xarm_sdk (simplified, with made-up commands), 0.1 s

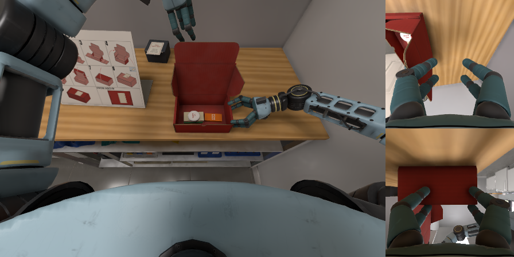R 412 -172 909, 1 89 -46, -100 1 0, 70, tips 19 -44 131, 19 43 131, -19 45 131, -19 -45 131. L 588 14 1135, 14 -31 -94, 99 -2 16, 45, tips 18 31 131, 19 -30 131, -19 -30 131, -19 30 131. Base. Head 0 63. Camera 116 -1 1359, 46 0 -89, -1 -100 0
right.set_servo_cartesian([412.3, -171.5, 909.4, 179.9, 62.4, -90.4])
right.set_gripper_position(536)
right.move_thumb(19.0, -43.8, 130.8)
right.move_index(18.6, 42.9, 131.0)
right.move_middle(-18.6, 44.6, 130.7)
right.move_ring(-18.6, -44.8, 130.5)
left.set_servo_cartesian([587.8, 13.7, 1134.7, 170.5, 17.6, 85.9])
left.set_gripper_position(341)
left.move_thumb(18.2, 30.6, 130.7)
left.move_index(18.6, -30.4, 131.1)
left.move_middle(-18.6, -30.2, 130.7)
left.move_ring(-18.6, 30.3, 130.9)
base.move(0.0, 0.0, 0.0)
head.move(-0.4, 62.7)

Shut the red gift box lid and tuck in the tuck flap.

right.set_servo_cartesian([412.4, -173.0, 904.1, 179.7, 61.9, -90.6])
right.set_gripper_position(544)
right.move_thumb(18.9, -44.5, 130.9)
right.move_index(18.6, 43.5, 131.0)
right.move_middle(-18.6, 43.3, 130.9)
right.move_ring(-18.6, -42.9, 131.0)
left.set_servo_cartesian([559.8, -17.5, 1132.8, 172.5, 10.7, 87.4])
left.set_gripper_position(347)
left.move_thumb(18.2, 30.9, 130.8)
left.move_index(18.6, -31.5, 130.8)
left.move_middle(-18.6, -30.8, 130.8)
left.move_ring(-18.6, 31.3, 130.6)
base.move(0.0, 0.1, 0.0)
head.move(-0.3, 62.6)
